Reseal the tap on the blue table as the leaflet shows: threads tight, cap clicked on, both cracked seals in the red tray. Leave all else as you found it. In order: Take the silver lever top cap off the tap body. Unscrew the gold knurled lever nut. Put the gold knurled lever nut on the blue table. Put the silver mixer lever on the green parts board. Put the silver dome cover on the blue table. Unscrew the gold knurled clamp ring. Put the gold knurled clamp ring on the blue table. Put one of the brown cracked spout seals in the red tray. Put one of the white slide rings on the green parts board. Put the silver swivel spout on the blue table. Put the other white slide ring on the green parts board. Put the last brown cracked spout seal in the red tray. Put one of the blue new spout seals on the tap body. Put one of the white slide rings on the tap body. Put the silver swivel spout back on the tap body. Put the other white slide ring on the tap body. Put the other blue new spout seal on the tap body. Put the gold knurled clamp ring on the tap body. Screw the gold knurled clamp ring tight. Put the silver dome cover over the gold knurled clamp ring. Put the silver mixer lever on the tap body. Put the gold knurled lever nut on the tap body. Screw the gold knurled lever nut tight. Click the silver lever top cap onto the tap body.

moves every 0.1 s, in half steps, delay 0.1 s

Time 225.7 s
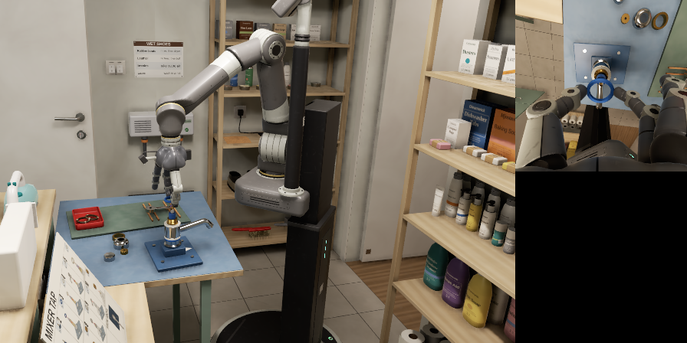C520 R434655623500600500459500591046t500463676i530606671m500532678r470605671e507537668

R499506503
R500514504
R500532504
R500550500
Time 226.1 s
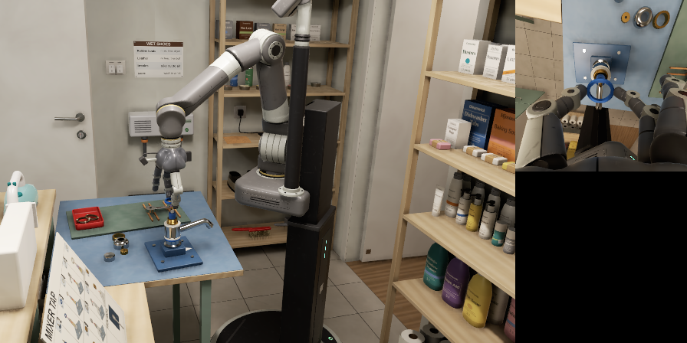C520 R434658623500600500459500591046t500463676i530606671m500532678r470605671e506538668

R499560498
R500562500
R501554502
R501544502
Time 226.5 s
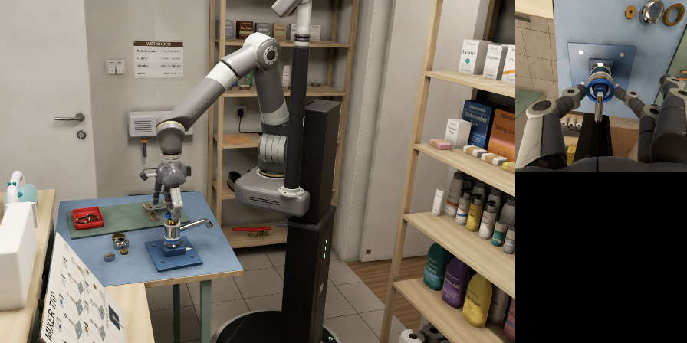C520 R434671623501600500459500591046t500463676i530606671m500532678r470605671e502541661

R501524502
hold
hold
hold
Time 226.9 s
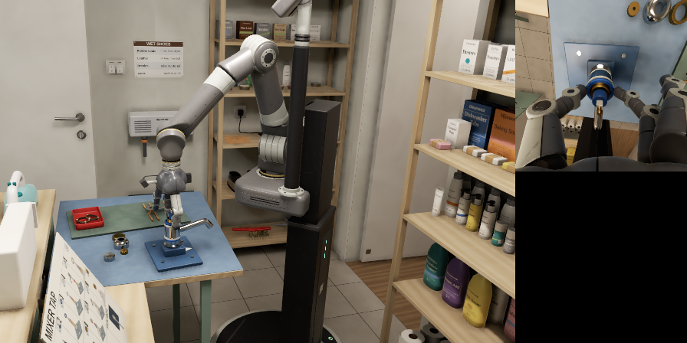C520 R434676623500600500459500591046t500463676i530606671m500532678r470605671e500542658

R500500500
Rt500496503i500503498m500503502r500503498
Rt500477506i500509494m500520505r500510494
Rt500461504i500515489m500544503r500513491
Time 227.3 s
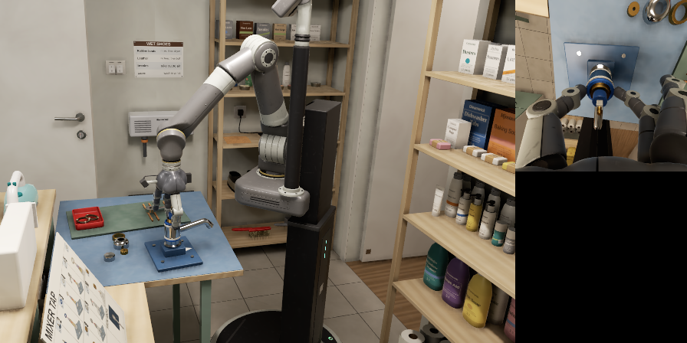C520 R434676623500600500459500591050t500461677i530607670m500534679r470606670e500542658

Rt500454499i500515489m500551499r500514490
Rt500464496i500512491m500535496r500511491
Rt500477494m500520495r500508494
hold
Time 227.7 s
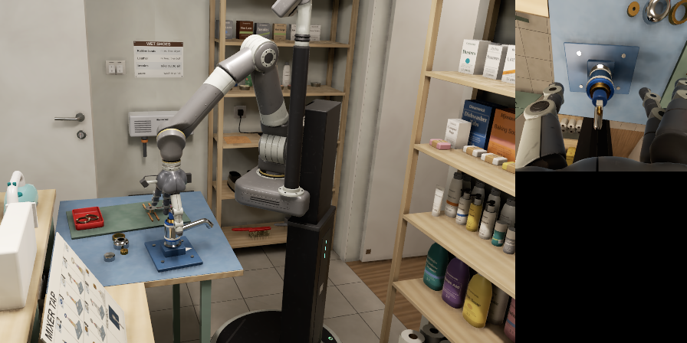C520 R434676623500600500459500591146t500415679i530624658m500584680r470622659e500542658

Rt500494497
R500496500
R500470500m500501500
R500442500t500499500
